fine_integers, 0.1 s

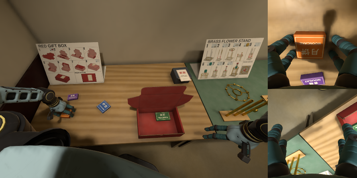R 338 -292 961, 0 1 -100, 20 98 1, 112, tips 19 -66 131, 19 66 131, -19 66 131, -19 -66 131. L 255 549 774, 0 0 -100, -29 96 0, 73, tips 19 45 131, 19 -44 131, -19 -44 131, -19 45 131. Base. Head 20 54. Camera 121 26 1473, 55 20 -81, 34 -94 0
33842,-29163,96093,-3175,-31232,-83,11170,1860,-6636,13111,1857,6611,13138,-1857,6594,13122,-1857,-6618,13130,25476,54912,77447,4624,-31060,71,7267,1868,4489,13059,1857,-4398,13143,-1857,-4391,13132,-1857,4457,13142,0,0,0,3492,9492

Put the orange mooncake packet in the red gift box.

33849,-29167,96086,-3175,-31230,-88,11170,1859,-6645,13107,1857,6602,13145,-1857,6642,13124,-1857,-6547,13122,25473,54913,77447,4630,-31063,59,7379,1869,4354,13122,1857,-4306,13138,-1857,-4293,13126,-1857,4377,13138,0,-2,1,3489,9492
